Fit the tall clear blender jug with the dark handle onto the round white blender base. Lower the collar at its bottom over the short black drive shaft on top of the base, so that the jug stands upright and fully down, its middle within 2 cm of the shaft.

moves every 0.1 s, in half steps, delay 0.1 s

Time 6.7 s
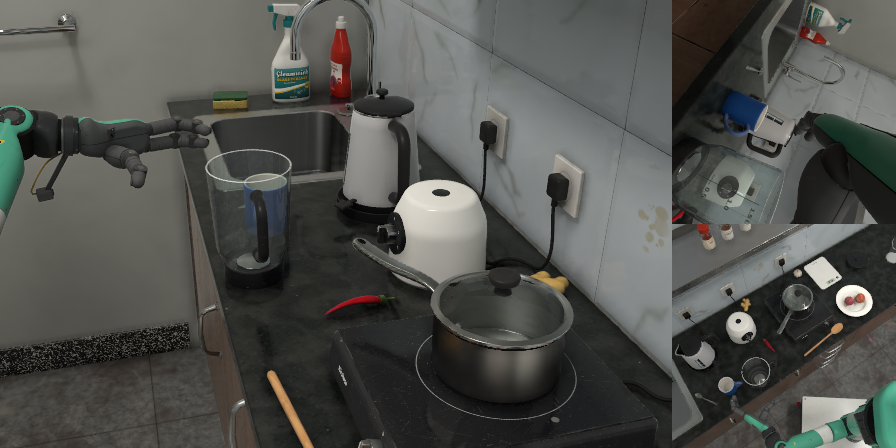C527 R434628556592517464537500593119t521456630i530660630m506660632

R544528484t500503502i500497503m500497503
R559536479t501507507i500492508m500491508
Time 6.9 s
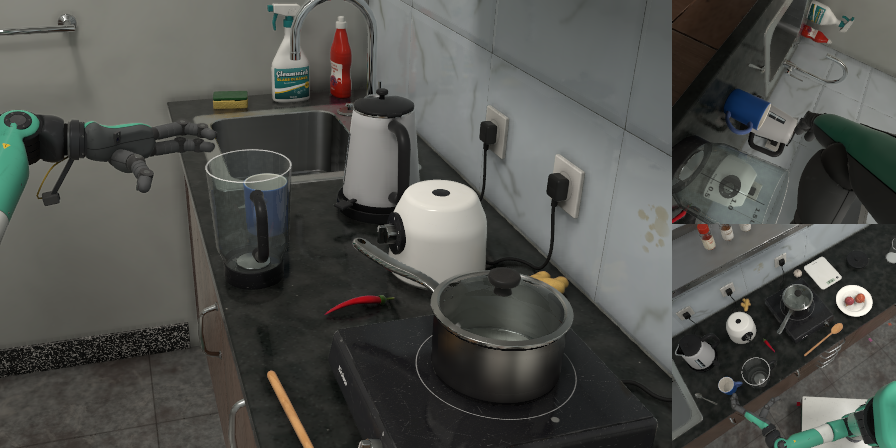C527 R438631555592517464537500593119t521456630i530660630m506660632

R569542476502500501500t500511510i500491509m500491508
R570534474t500505505i500497501m500499500
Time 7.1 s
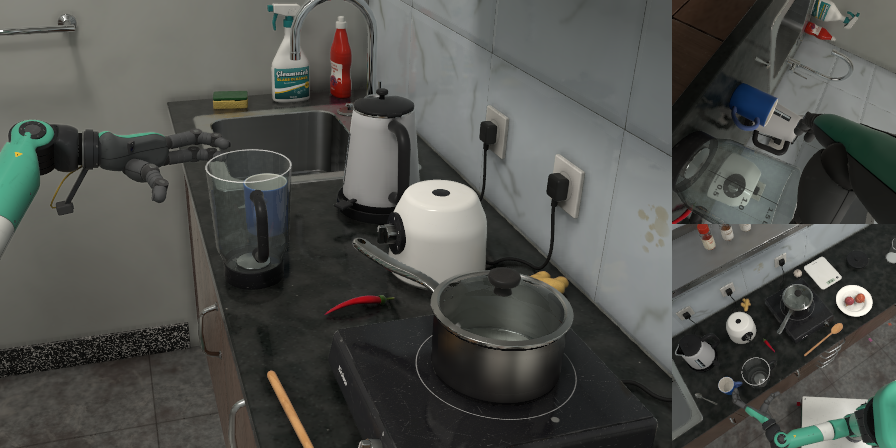C527 R446636552591517463537500593119t521460634i530655635m506655637

R563522474t500501500i500498502m500499501
R553512478t500502502i500496503m500496504
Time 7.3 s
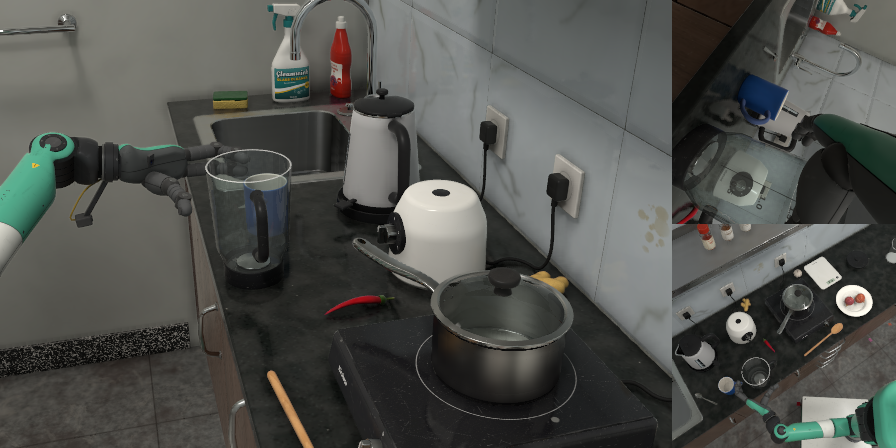C527 R452639550591518463537499593119t521465638i530652638m506652639

R543506483i500497503m500496504
R531500487t500504503i500496503m500496504
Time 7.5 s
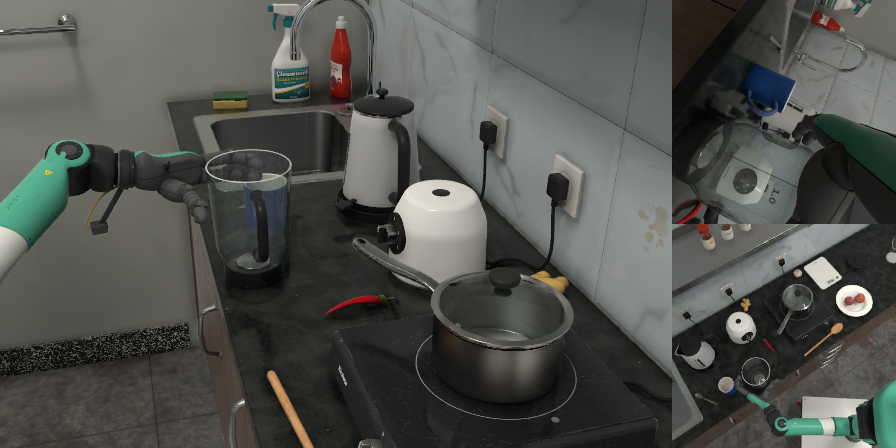C527 R459640547591518463537499593119t521465639i530650640m506651640

R521500490t500502502i500500501m500499500
Rt500504502i500495502m500497501
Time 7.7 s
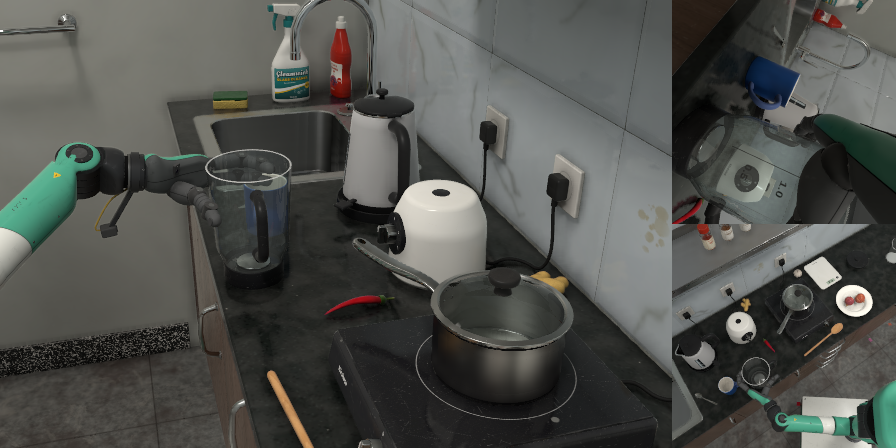C527 R462640546591518463537500593119t521467640i530649640m506650641

Rt500497499i500499501m500499501
R500498500t500499499i500497501
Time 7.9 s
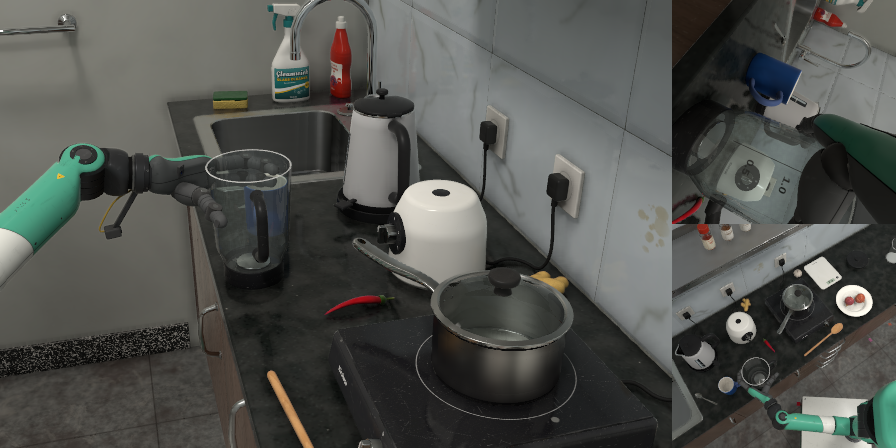C527 R463641546591518464537499593119t521469642i530648641m506648642

Rt500505502i500495503m500497501
Rt500505502i500497503m500496503
